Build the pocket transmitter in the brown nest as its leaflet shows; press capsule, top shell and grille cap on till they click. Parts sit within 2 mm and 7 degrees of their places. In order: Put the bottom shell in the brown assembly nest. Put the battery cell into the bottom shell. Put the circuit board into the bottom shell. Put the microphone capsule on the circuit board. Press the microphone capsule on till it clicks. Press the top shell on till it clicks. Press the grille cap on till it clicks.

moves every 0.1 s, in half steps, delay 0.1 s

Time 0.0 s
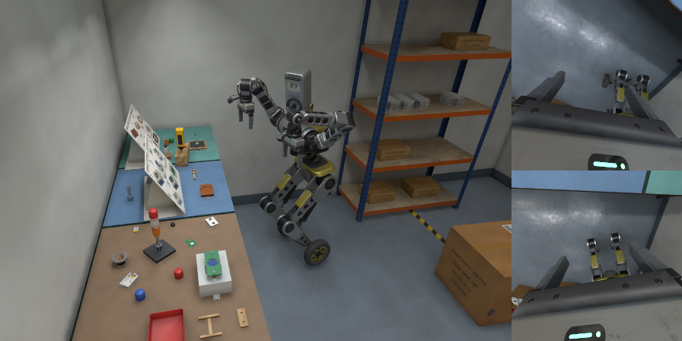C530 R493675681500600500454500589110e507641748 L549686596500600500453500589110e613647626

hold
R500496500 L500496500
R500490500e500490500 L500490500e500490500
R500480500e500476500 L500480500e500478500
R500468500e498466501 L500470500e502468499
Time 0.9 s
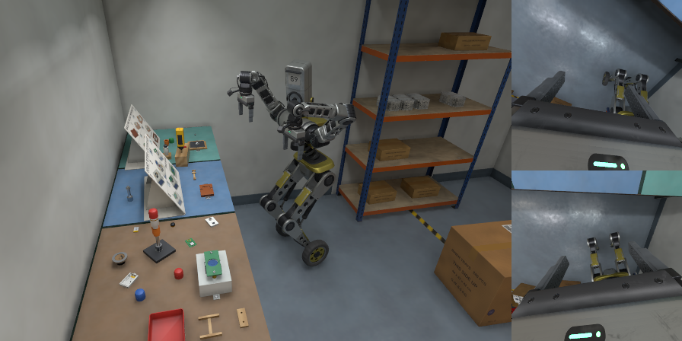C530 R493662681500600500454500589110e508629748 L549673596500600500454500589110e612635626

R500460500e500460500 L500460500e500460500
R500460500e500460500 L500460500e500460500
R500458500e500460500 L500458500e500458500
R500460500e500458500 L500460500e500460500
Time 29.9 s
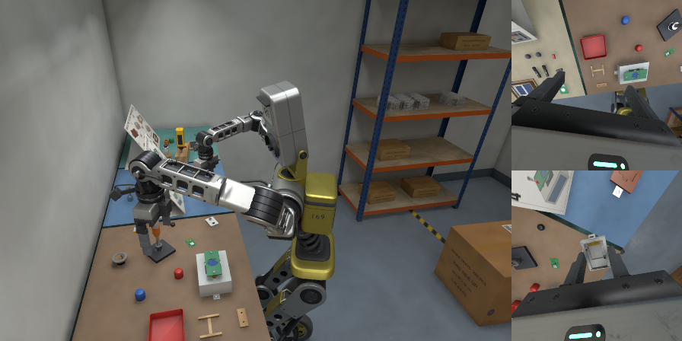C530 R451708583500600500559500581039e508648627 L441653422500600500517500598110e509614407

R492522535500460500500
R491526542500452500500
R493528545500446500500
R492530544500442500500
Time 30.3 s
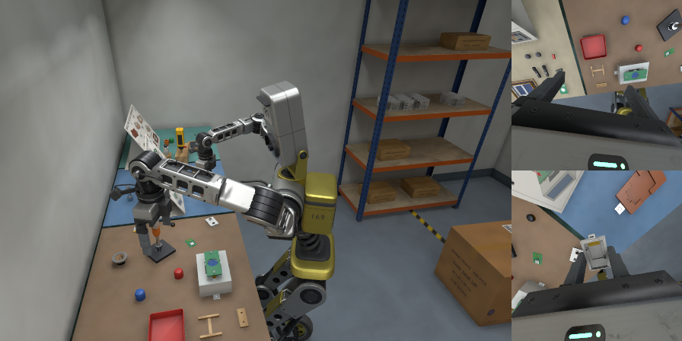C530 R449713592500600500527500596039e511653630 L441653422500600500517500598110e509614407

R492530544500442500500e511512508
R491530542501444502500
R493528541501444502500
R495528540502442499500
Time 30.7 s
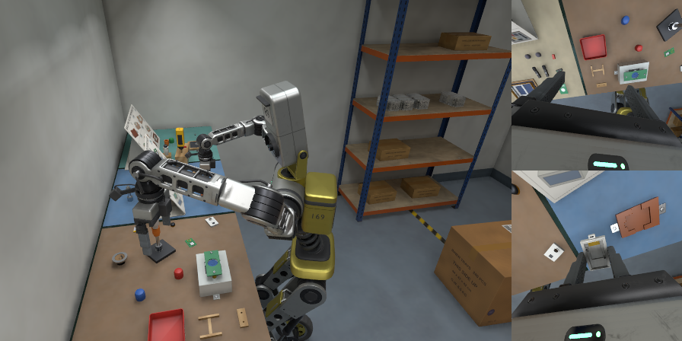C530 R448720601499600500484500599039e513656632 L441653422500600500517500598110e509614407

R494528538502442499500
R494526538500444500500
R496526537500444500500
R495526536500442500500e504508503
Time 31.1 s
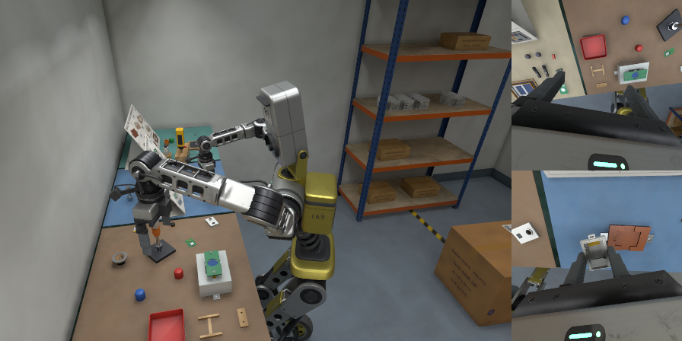C530 R447726610500600500444500583039e514660633 L441653422500600500517500598110e509614407

R494526534500442500500e500502500
R494526534501444502500
R494524534501444502500
R496524533500442500500
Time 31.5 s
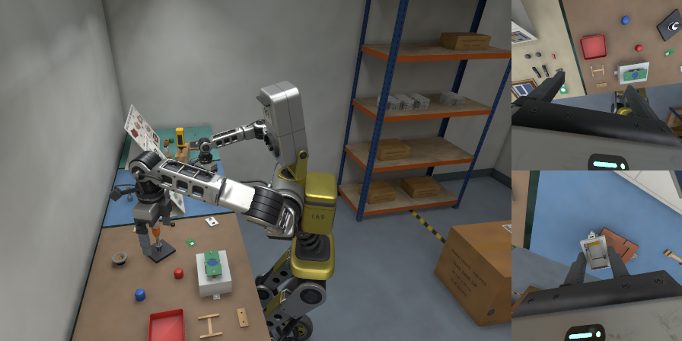C530 R445732617500600500414500551039e514662633 L441653422500600500517500598110e509614407

R495524531500442500500
R495526531500444500500
R495524531502446499500
R497522526501452502500
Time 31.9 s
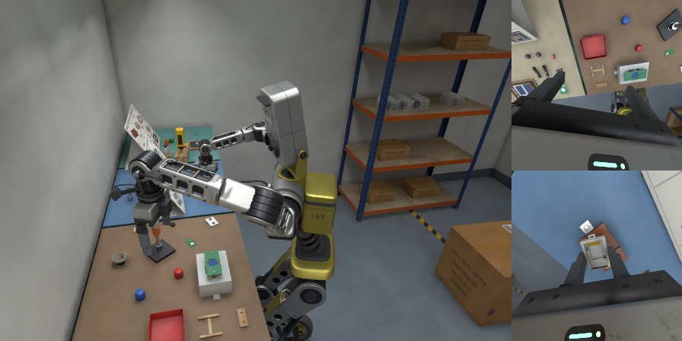C530 R444737624501600500401501511039e513665633 L441653422500600500517500598110e509614407

R496518520501458502500
R498512514500468500500
R498510510500478500500
R499508507500484500500e496498497
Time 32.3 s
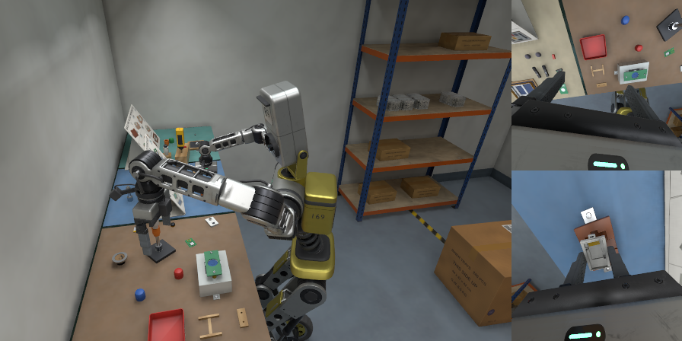C530 R444740628500600500401500485039e513667633 L441653422500600500517500598110e509614407

R500504504500490500500e495496498
R499502503500494500500
R500502500500496500500
R500502500
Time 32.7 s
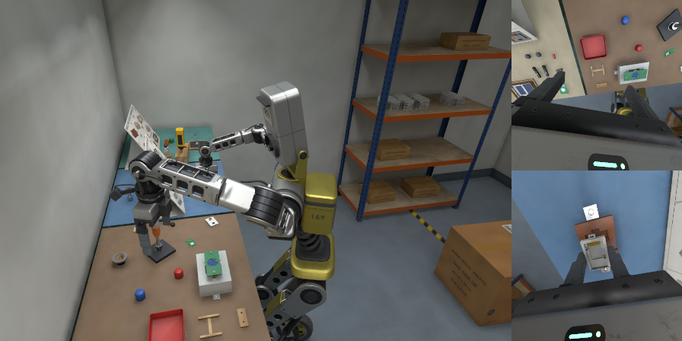C530 R444741629500600500402500480039e513666633 L441653422500600500517500598110e509614407

hold
hold
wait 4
R497504499
R497508499500498500500
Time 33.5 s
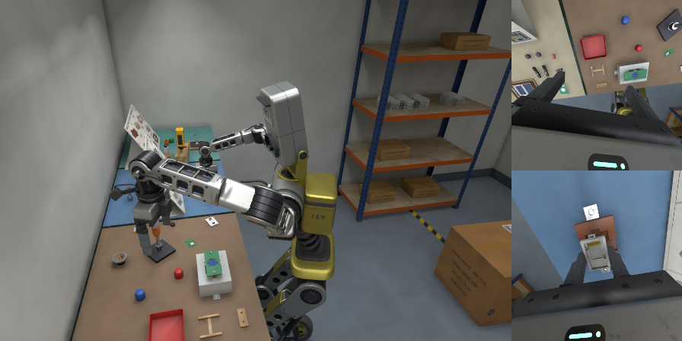C530 R444742629500600500402500480039e513666632 L441653422500600500517500598110e509614407

R495512498
R495514498
R495512498501500497500
R495510498
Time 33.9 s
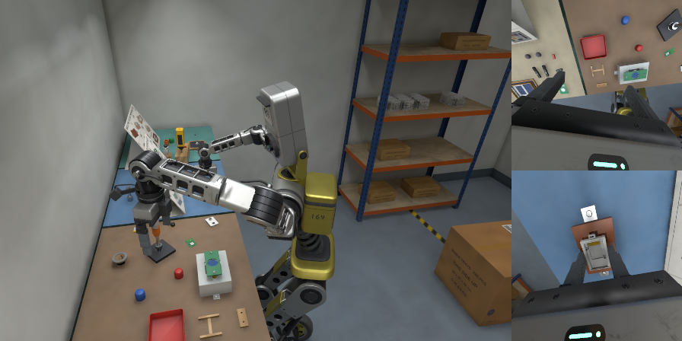C530 R443744628501600500402501479039e511668631 L441653422500600500517500598110e509614407

R497508499
R500508500
R500506500
R500506500
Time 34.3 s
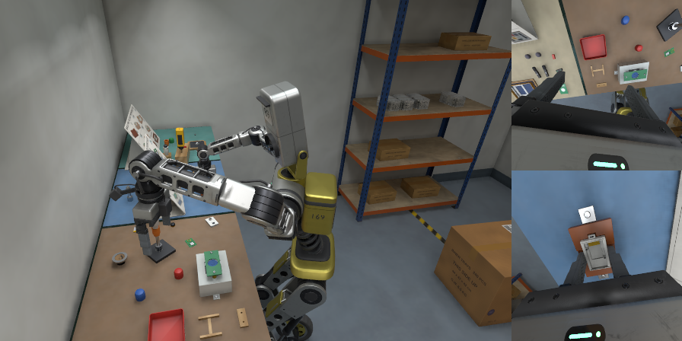C530 R442746628502600500402502479039e510668631 L441653422500600500517500598110e509614407

R500506500
R500504500
R500502500
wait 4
R500500500
R500500500500498500510
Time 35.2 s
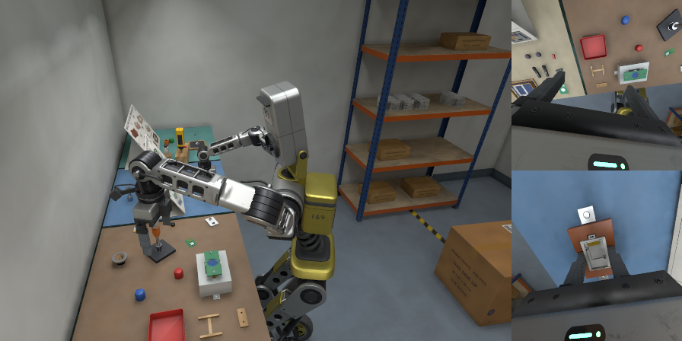C530 R442747628501600500402501479039e510669631 L441653422500600500517500598110e509614407

R500498500500498500507
R500496500
R500486500
R500472500500502500482
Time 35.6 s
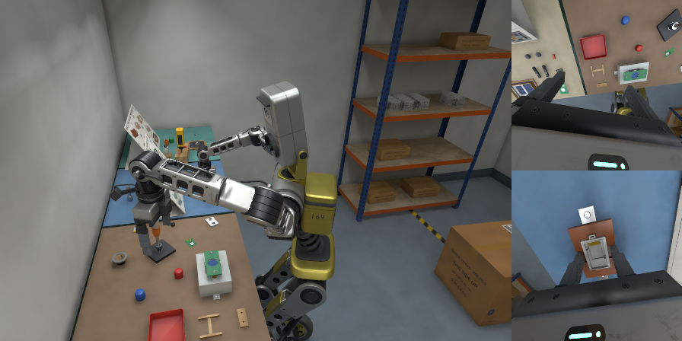C530 R442746628502600500403502478049e510668631 L441653422500600500517500598110e509614407

R507460501501506502500
R517450503505512502500
R529434506508518503500e535470517
R538422506510522502500e549466519
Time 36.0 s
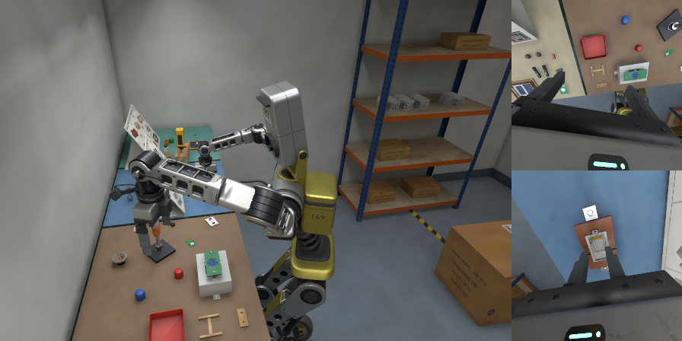C530 R445736628500600503401501484031e516663634 L441653422500600500517500598110e509614407

R545420505509524500500e545472516
R548420504509524500500
R548422504511522499500
R548428504510520497500
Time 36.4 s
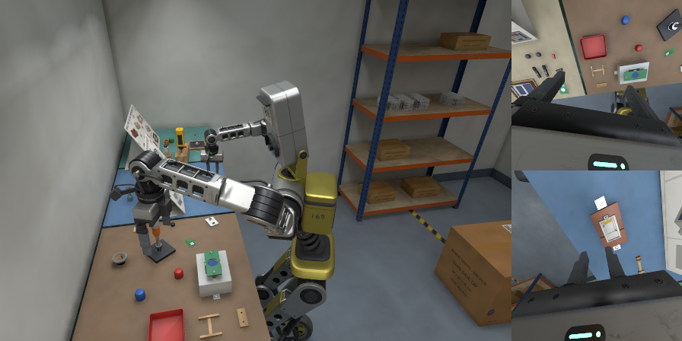C530 R455718629500599510400500502031e527658637 L441653422500600500517500598110e509614407

R543440502508518498500
R536452501506516499500
R526468499504510498500
R515480499502506499500
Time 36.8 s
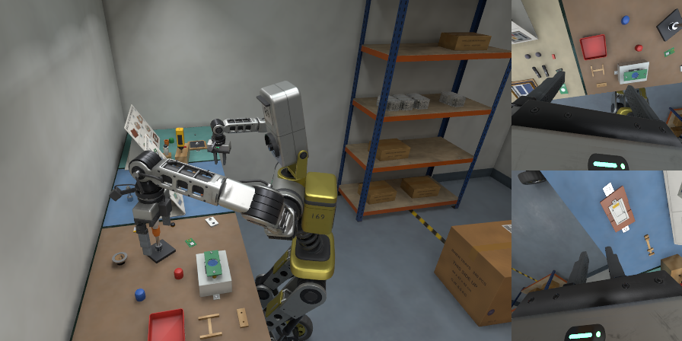C530 R464706630502599516401499515031e533657638 L441653422500600500517500598110e509614407

R507492501
R503498501
hold
hold
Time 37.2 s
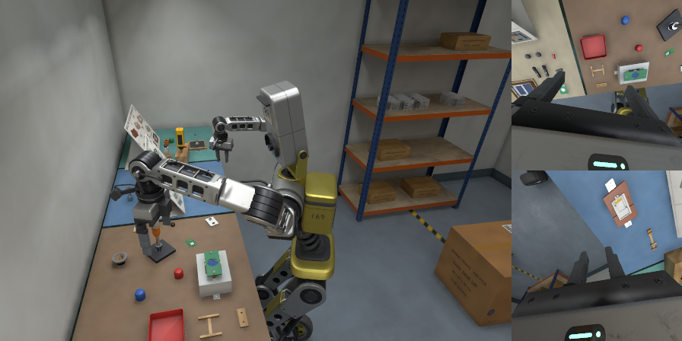C530 R465704630502599517401499517031e533657639 L441653422500600500517500598110e509614407

B500500503
B500500511
B500500522
R499500498 L501500497 B500500533
B500500543
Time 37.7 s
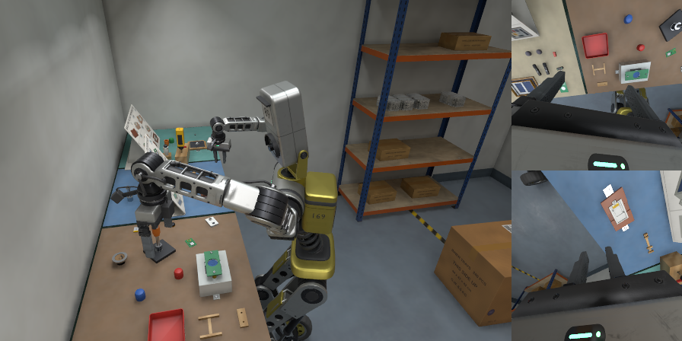C530 R459704626502599517401500512031e525657637 L445653417500600500513500599110e516614404

R499500498 B500500552
B500500560
R499500498 L502500499 B500500567
B500500572
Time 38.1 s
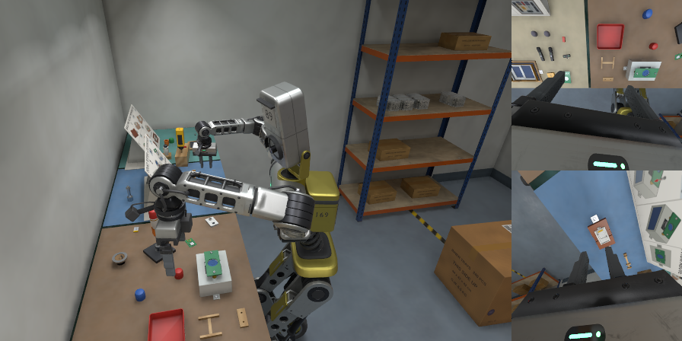C530 R441704609499599517400500495031e502657631 L462653401500600500496500600110e535614400

R499498498 B500500575
B500500577
L500500500 B500500577
R500500500 B500500574
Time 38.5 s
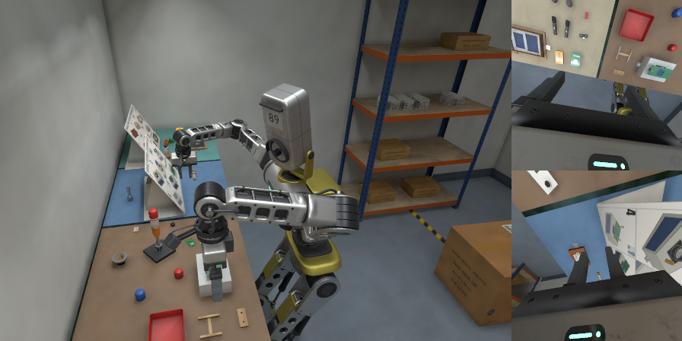C530 R421704581495599516404500472031e475657617 L490653384500600500473500596110e561614400

B500500570
B500500565
B500500559
B500500551
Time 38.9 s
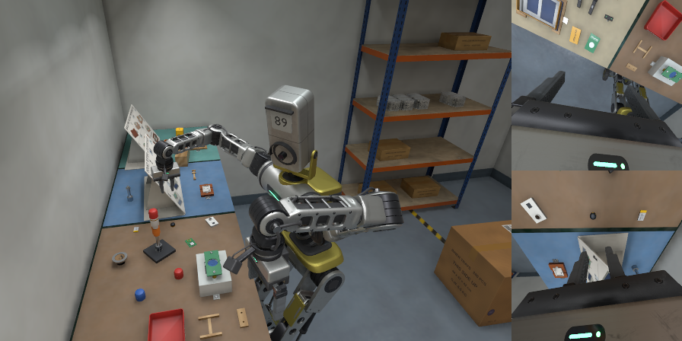C530 R408704552492599515412500453031e454657599 L517653374500600500453500588110e583614405

R501500502 B500500541
L498500501 B500500530
R499500503500500500500 B500500519
B500500508
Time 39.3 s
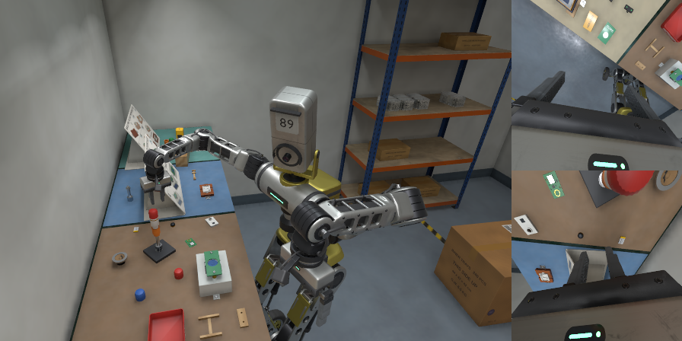C530 R404704536490599514418500443031e446657590 L533653372500600500443500582110e593614409

R499500503 L497500499
hold
L498500501
hold
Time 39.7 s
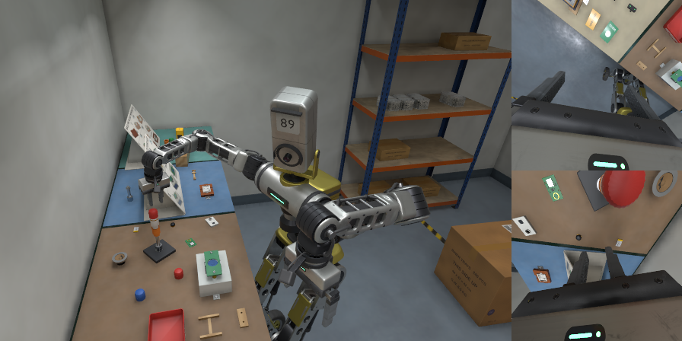C530 R404704536490599514418500442031e446657590 L533653371500600500443500582110e593614409

hold
R489510505501504502500
R476522509503508501500
R459540515505512502500
R443552520506518504500
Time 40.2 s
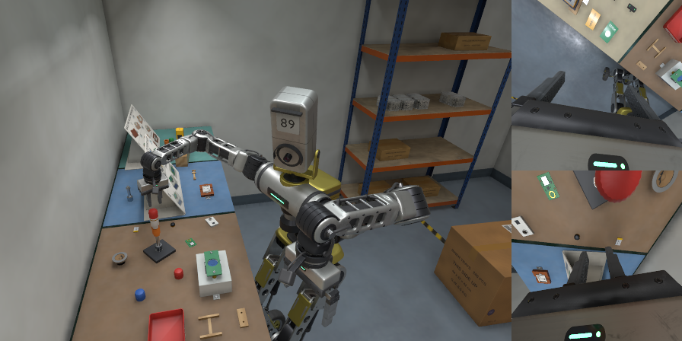C530 R400707537490598515416500446031e445658588 L533653372500600500443500582110e593614409

R437564526509522505500
R436572528510524506500
R439574529510526506500
R443574529510526506500
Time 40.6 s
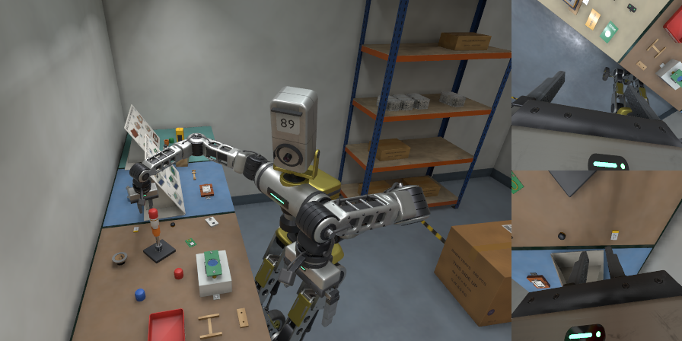C530 R387722543490597524408500461031e440661581 L533653371500600500443500582110e593614409

R453568527509524505500
R462558523508520503500e481512456
R470544516508516503500e486510462
R478530510505512502500
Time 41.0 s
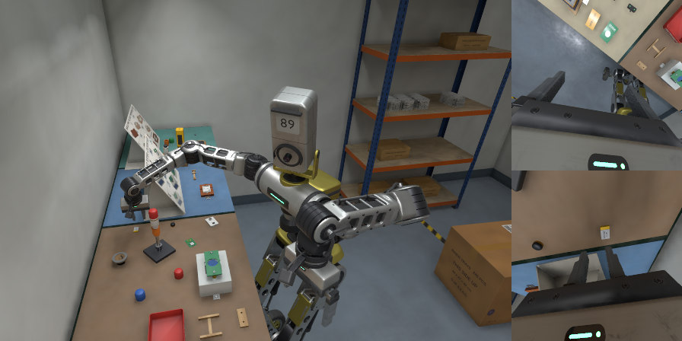C530 R377736549493594532403501477031e436665572 L533653372500600500443500582110e593614409

R488522508503508501500
R494514505501504502500
R496510502501502502500
R496506500
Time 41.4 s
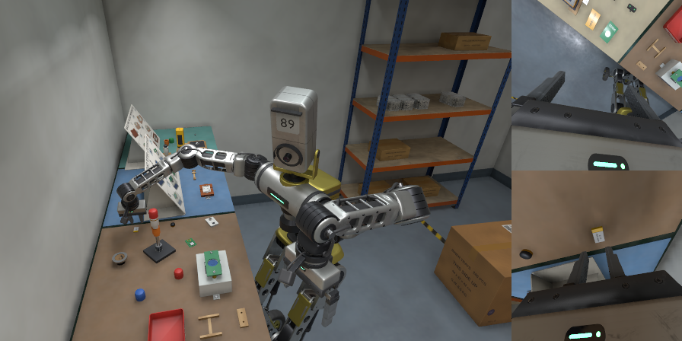C530 R374741550494594534402500482031e435667569 L533653371500600500443500582110e593614409

hold
R500502500
hold
hold
hold
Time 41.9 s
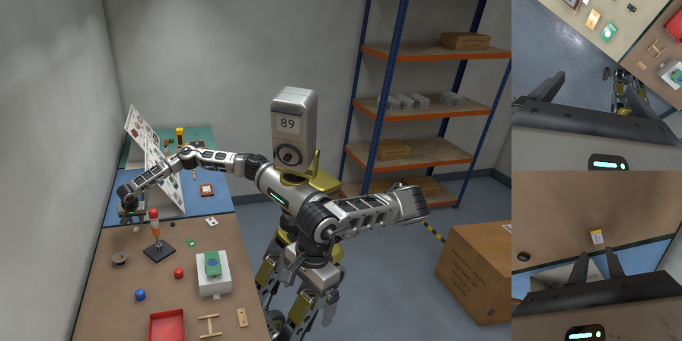C530 R374741550494594534402500483031e435667569 L533653371500600500443500582110e593614409

R499504498
R498510496
R497514495
R495516494502500499500
R495514494
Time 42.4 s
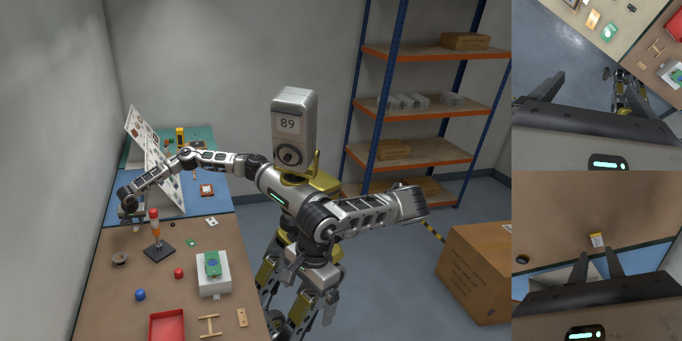C530 R373744549494594535402500483031e434669566 L533653371500600500443500582110e593614409

R497512495
R498510496
R499510498500500500493
R500510500
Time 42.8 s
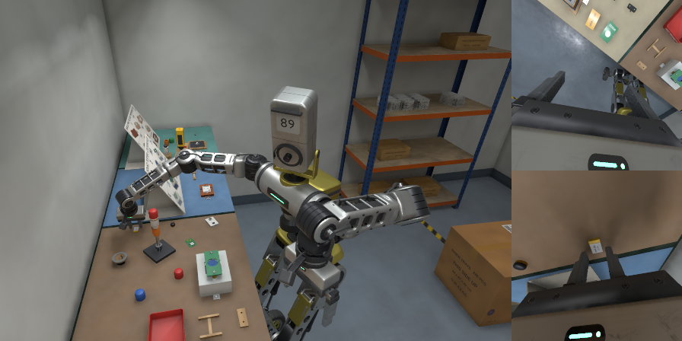C530 R373746548494593535402501483029e434671564 L533653372500600500443500582110e593614409

R500508500
R498504501
hold
hold
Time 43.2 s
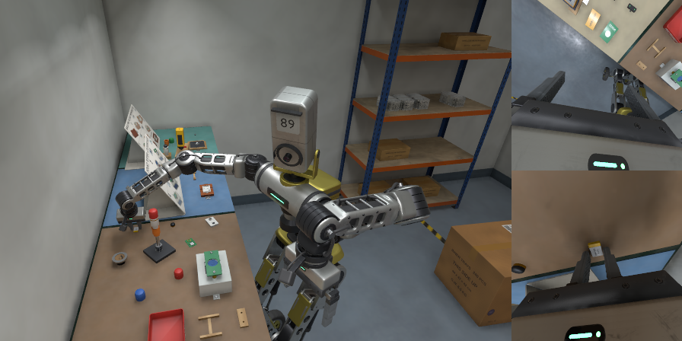C530 R373748548494593535402501483024e434671564 L533653371500600500443500582110e593614409

R501500502500500500491
hold
R500500500
hold
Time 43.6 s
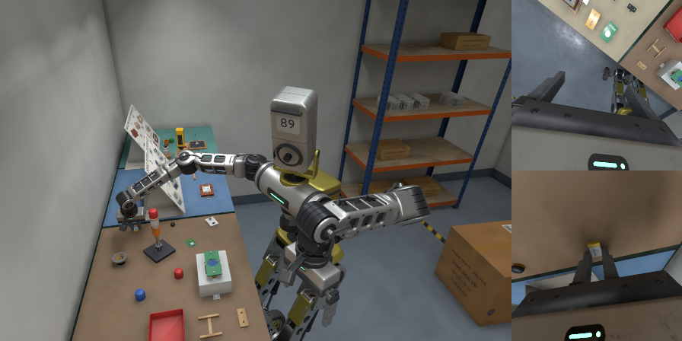C530 R373748548494593535402501483019e434671564 L533653371500600500443500582110e593614409

hold
R500500500500500500496
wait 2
R500486500500500500504
R502472499500498500500
R507460497499490503500
R514452493500482500500
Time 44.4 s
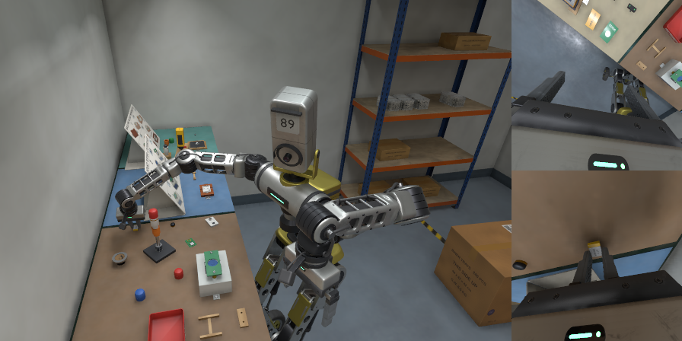C530 R373744548493593535402500481019e435668567 L533653371500600500443500582110e593614409

R526436490500474500500
R534426484500468500500
R542422482500464500500e521464548
R546422480502464499500
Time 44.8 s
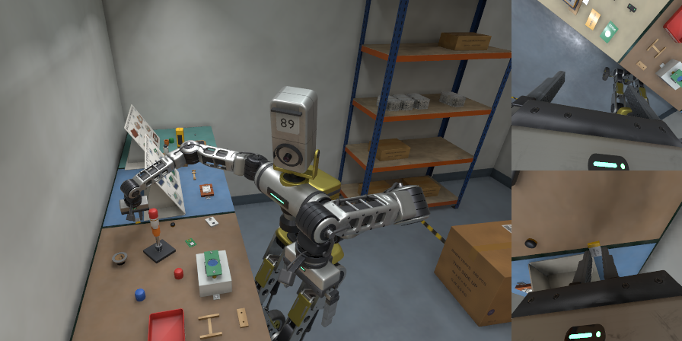C530 R379729545485593532408499460019e439661578 L533653372500600500443500582110e593614409

R549422477501464497500
R551424476499464498500
R551432478500468500500
R548440479502470499500
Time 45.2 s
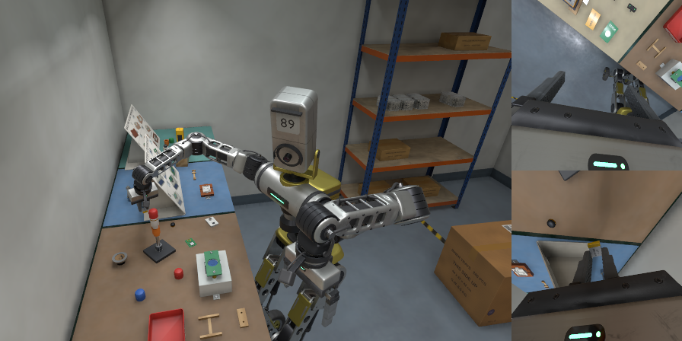C530 R390712540477593527423499437019e443657586 L533653371500600500443500582110e593614409

R542452480501474497500
R534466484499480498500
R525478488500486500500
R516486492500492500500
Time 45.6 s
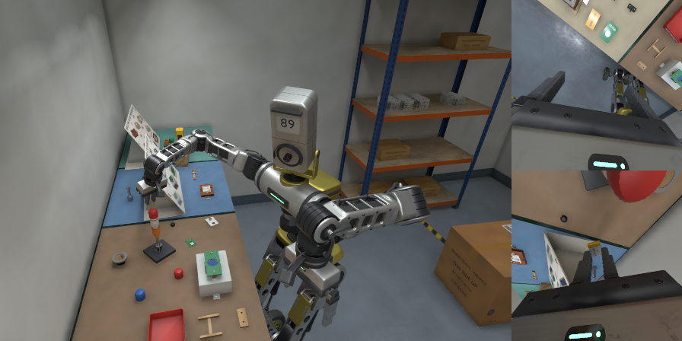C530 R399702536472593523435499424019e445656589 L533653371500600500443500582110e593614409

R506494495
hold
R500500500
hold
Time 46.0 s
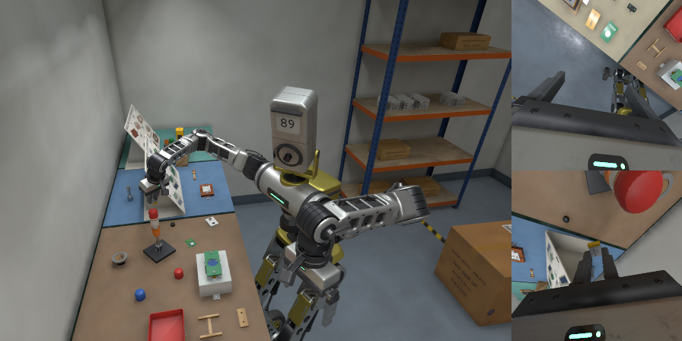C530 R400701536472593522437499422019e445656589 L533653371500600500443500582110e593614409

B500500499
B500500494
B500500484
B500500473
L498500501 B500500462
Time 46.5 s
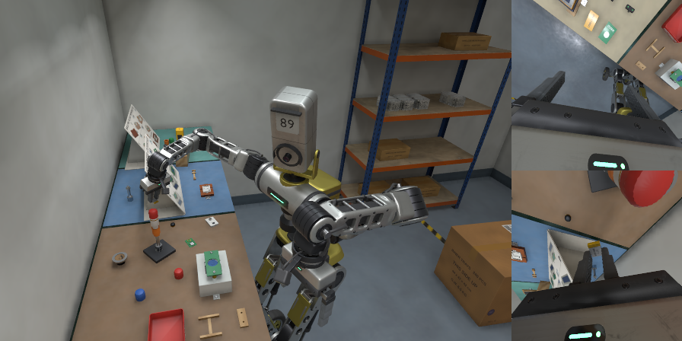C530 R401701540473593523434499425019e449656593 L529653372500600500445500584110e588614407

R501502502 B500500452
L498500501 B500500443
R501500502 L498500501 B500500436
B500500430
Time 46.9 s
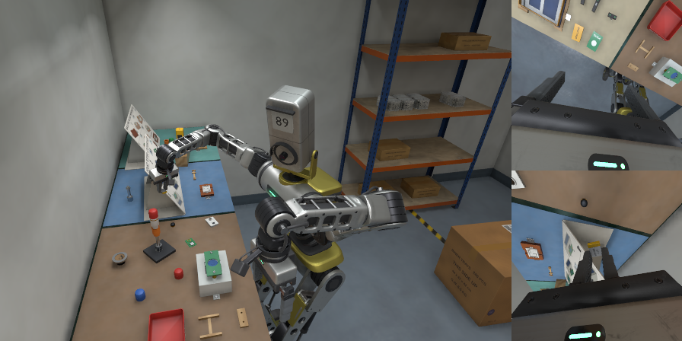C530 R408701563476593527423499436019e465656609 L507653377500600500459500591110e570614402

R501500502 L498500501 B500500426
B500500424
B500500423
B500500424
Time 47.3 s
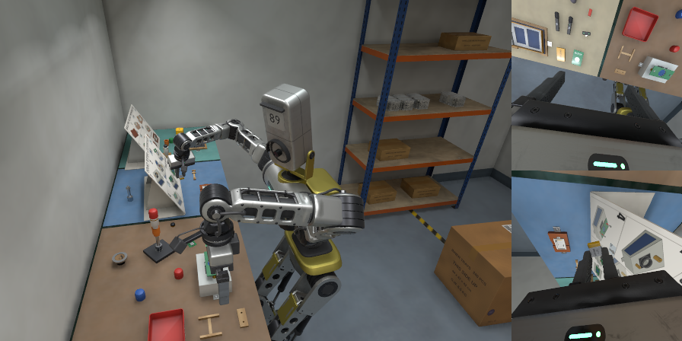C530 R424701594483593532411499455019e491656626 L478653390500600500481500598110e544614400

B500500427
B500500431
B500500437
B500500445
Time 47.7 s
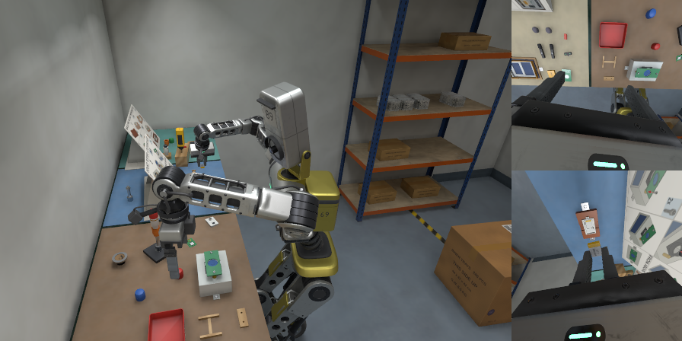C530 R446701619491593535403499476019e517656635 L454653408500600500503500600110e521614403

B500500453
R497498499 L501500497 B500500463
B500500474
R499500498 L501500497 B500500485
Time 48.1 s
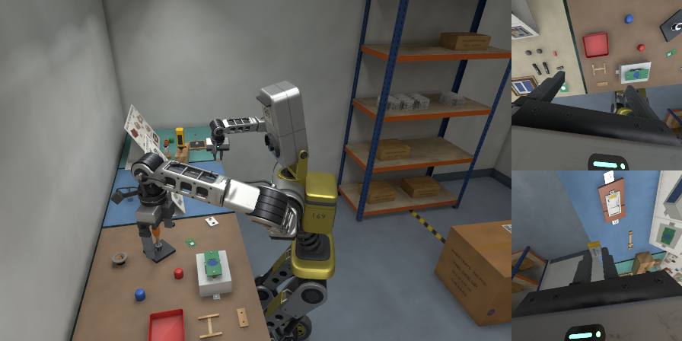C530 R461701632495593536401499489019e532656638 L441653422500600500517500599110e509614407

R499500498 L503500496
hold
L500500500
hold
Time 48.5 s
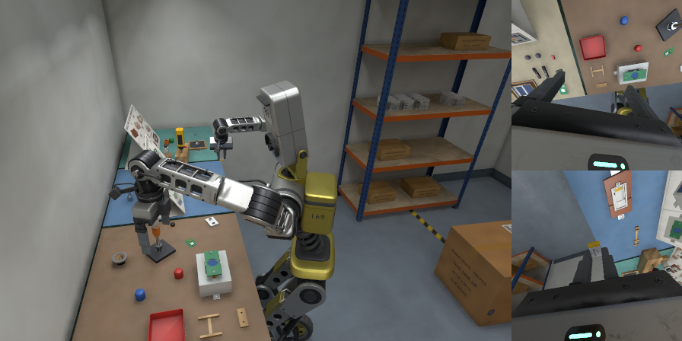C530 R463701633496593536400499491019e533656638 L440653423500600500518500598110e509614407

hold
hold
R492514497
R482534495
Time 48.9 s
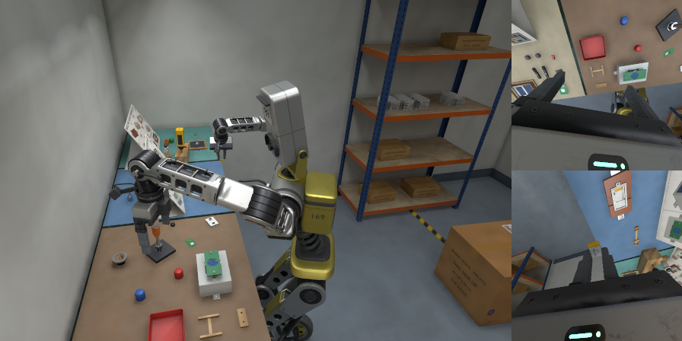C530 R463701633496593536400499491019e532656638 L440653423500600500518500598110e508614407

R468556493500498500500
R457572489500496500500
R453584489500494500500
R450586488500492500500
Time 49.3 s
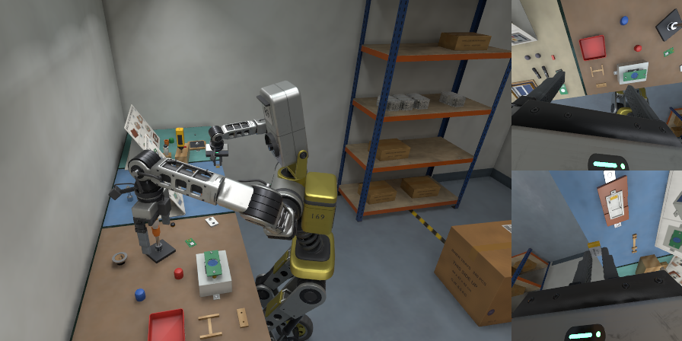C530 R456715631496593536401500489019e524659636 L440653423500600500518500598110e508614407

R453580489500490500500e452512483
R458570491501490502500
R466554494499492503500
R478542495498494501500
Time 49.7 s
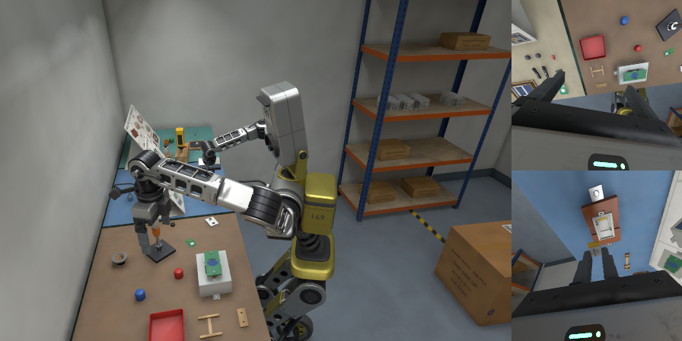C530 R446732629494593536402500482019e514662633 L440653423500600500518500598110e508614407

R485528496500496500500
R490518498
R496512500500498500500
R497508499
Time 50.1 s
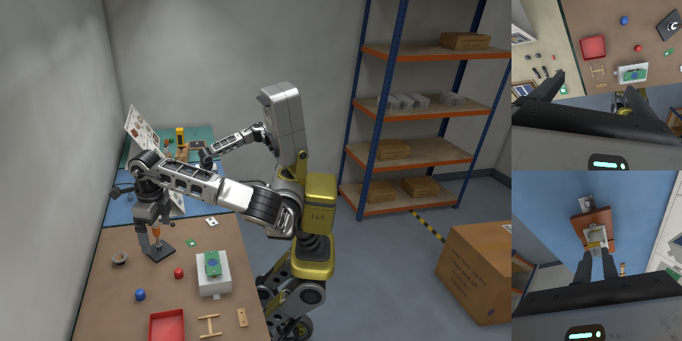C530 R443738629493593535402500480019e512664632 L440653423500600500518500598110e508614407

hold
R500500500
hold
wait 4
R500504500
